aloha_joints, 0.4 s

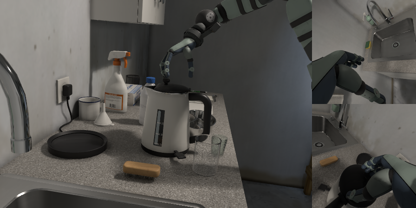R joints 160 20 -82 95 -69 -25 5, 355 -539 246, 14 34 -93, 90 -43 -2, 60, tips 13 3 105, 18 75 106, 2 76 106, -13 77 103. L joints 170 -17 61 59 79 -56 -20, 398 -79 431, 0 0 -100, -100 0 0, 81, tips 13 10 103, 18 -89 104, 3 -89 105, -11 -90 102. Torso joints 743. Camera 908 120 378, -57 -78 -26, -82 57 7
[2.960, -0.294, 1.073, 1.025, 1.372, -0.971, -0.343, 1.00, 0.013, 0.010, 0.103, 0.018, -0.089, 0.104, 0.003, -0.089, 0.105, -0.011, -0.090, 0.102, 2.791, 0.355, -1.423, 1.660, -1.211, -0.442, 0.091, 0.74, 0.013, 0.003, 0.105, 0.018, 0.075, 0.106, 0.002, 0.076, 0.106, -0.013, 0.077, 0.103, 0.743]

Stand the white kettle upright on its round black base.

[2.963, -0.288, 1.077, 1.031, 1.375, -0.969, -0.343, 1.00, 0.013, 0.010, 0.103, 0.018, -0.089, 0.104, 0.003, -0.089, 0.105, -0.011, -0.090, 0.102, 2.920, 0.635, -1.223, 1.312, -1.351, -0.755, 0.366, 0.74, 0.013, 0.003, 0.105, 0.018, 0.075, 0.106, 0.003, 0.076, 0.106, -0.010, 0.076, 0.102, 0.743]
